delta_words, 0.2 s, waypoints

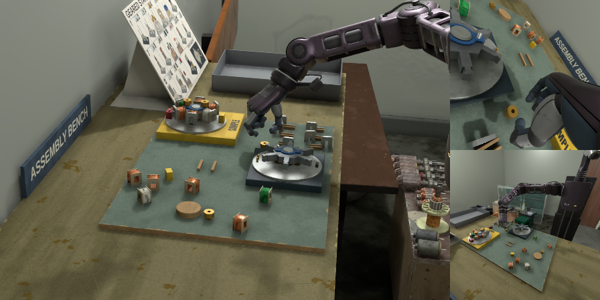R 106 693 1543, 1 100 0, -89 0 -45, 18, tips 14 18 90, 14 60 91, 5 37 62, -8 34 55, -18 33 50. Base. Camera 734, 1 43 90, 100 -3 0

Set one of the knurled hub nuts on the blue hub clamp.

R near 1 tipaway 0 open 1t500499499i499500500m500500500r500500500l500500500 B500500500
